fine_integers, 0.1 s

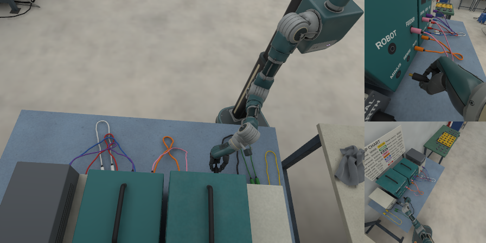R 446 -590 82, 48 -19 -85, -38 -93 -1, 6, tips 16 32 124, 15 62 125, 7 45 63, -10 43 56, -22 42 51. Base. Camera 689 -917 1108, -44 22 -87, 31 95 8
44620,-58956,8185,28799,-5663,8107,595,1573,3234,12415,1529,6191,12543,665,4468,6319,-1000,4310,5570,-2200,4216,5064,0,0,0

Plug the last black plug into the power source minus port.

46640,-59653,6977,28801,-5656,8116,0,1911,6600,10774,2257,2803,10866,661,4474,6319,-1012,4332,5557,-2163,4216,5054,1,-3,0
